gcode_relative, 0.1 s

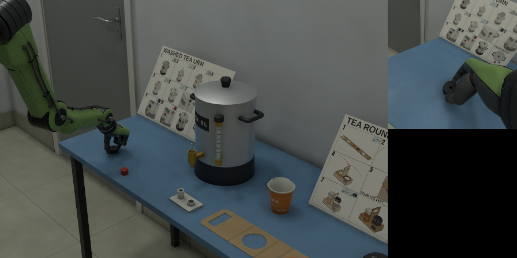R 568 -113 19, 6 23 -97, 97 -24 0, 19, tips 15 22 124, 15 70 125, 6 43 65, -10 41 57. Base. Camera -993 -1206 1026, 80 40 -44, 44 -90 -1

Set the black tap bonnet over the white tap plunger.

G91 G1 X-1.3 Y-4.4 Z11.2 A0.0 B0.0 C-0.5 S4.7
